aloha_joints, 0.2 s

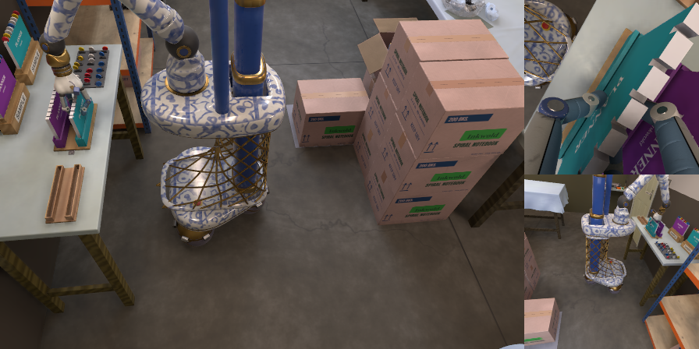R joints -6 31 -5 117 30 40 -26, 449 81 851, -7 28 -96, 100 6 -6, 6, tips 0 -14 146, 4 8 143, -7 8 143. Torso joints 514. Base. Camera -19 1178 1915, -12 -58 -80, -99 12 6
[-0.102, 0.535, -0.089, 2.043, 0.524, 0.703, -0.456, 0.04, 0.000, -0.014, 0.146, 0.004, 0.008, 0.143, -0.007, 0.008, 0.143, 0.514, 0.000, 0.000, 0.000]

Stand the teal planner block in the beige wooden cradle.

[-0.103, 0.535, -0.089, 2.044, 0.524, 0.701, -0.455, 0.00, 0.000, -0.002, 0.140, -0.004, -0.001, 0.137, 0.002, 0.000, 0.137, 0.514, 0.000, 0.000, 0.000]
